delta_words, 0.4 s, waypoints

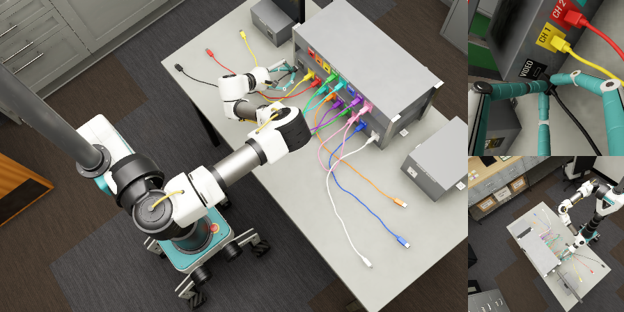R -6 1374 872, 67 55 50, -44 83 -33, 9, tips 0 -4 195, 14 5 198, -12 3 198. Base. Camera 1428, -14 92 37, 99 15 0

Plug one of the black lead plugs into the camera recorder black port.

R right 7 down 2 away 5 tipnear 2 ccw 2 tipleft 1 open 3t500507498i471491489m530493487 B500500500
